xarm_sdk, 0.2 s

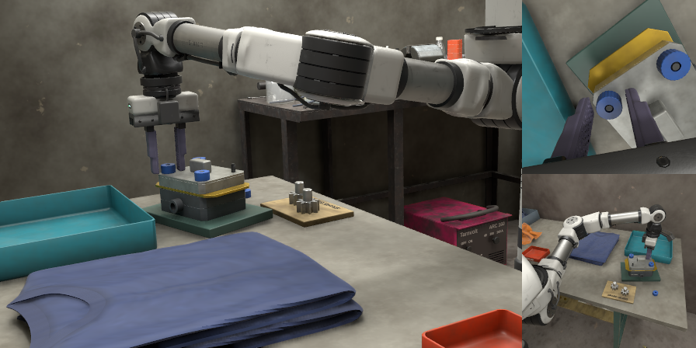R 795 -90 99, 1 -1 -100, -95 -30 -1, 34. Base. Camera 696 1056 328, -5 -97 -22, -100 6 -6
arm.set_servo_cartesian([795.4, -90.1, 98.6, -179.6, -0.6, -72.4])
arm.set_gripper_position(266)
base.move(0.0, 0.0, 0.0)

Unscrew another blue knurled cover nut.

arm.set_servo_cartesian([795.6, -90.2, 98.3, -179.8, -0.2, -100.4])
base.move(-0.1, 0.2, 0.0)
